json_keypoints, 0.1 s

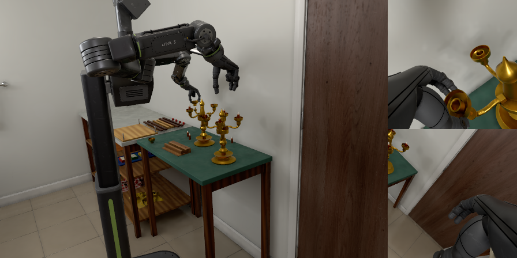R 305 -453 521, 0 0 -100, 94 34 0, 55, tips 13 5 105, 20 73 106, 5 73 105, -8 34 55, -17 33 50. L 504 545 276, 1 -12 -99, -97 -26 2, 42, tips 13 -12 105, 20 -67 105, 5 -67 105, -9 -35 48, -18 -35 43. Base. Camera -82 -1378 695, 27 92 -29, 95 -30 -6
{"right": {"points": [305.3, -453.0, 640.8, 269.6, -465.8, 520.9, 340.1, -440.0, 520.7], "thumb": [12.8, 5.4, 104.7], "index": [20.1, 73.1, 105.5], "middle": [5.2, 73.0, 105.5], "ring": [-7.9, 33.6, 55.4], "little": [-17.5, 32.6, 49.8]}, "left": {"points": [502.3, 559.1, 394.9, 473.5, 537.1, 276.3, 533.5, 553.1, 275.0], "thumb": [12.8, -12.3, 104.5], "index": [19.9, -66.7, 105.4], "middle": [5.0, -67.2, 105.3], "ring": [-8.8, -35.0, 47.6], "little": [-18.2, -34.9, 43.2]}, "base": [0.0, 0.0, 0.000]}

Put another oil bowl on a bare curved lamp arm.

{"right": {"points": [304.7, -452.9, 640.9, 269.1, -465.7, 520.9, 339.7, -439.9, 520.8], "thumb": [12.9, 4.9, 104.7], "index": [20.0, 73.3, 105.5], "middle": [5.2, 73.6, 105.4], "ring": [-8.0, 33.7, 55.6], "little": [-17.2, 32.5, 49.8]}, "left": {"points": [502.7, 559.2, 391.3, 482.1, 539.2, 272.4, 527.5, 551.4, 271.8], "thumb": [13.2, -28.1, 101.7], "index": [19.1, -59.5, 104.7], "middle": [5.0, -58.4, 103.4], "ring": [-8.5, -34.7, 47.8], "little": [-17.8, -34.4, 43.4]}, "base": [0.0, 0.2, 0.000]}
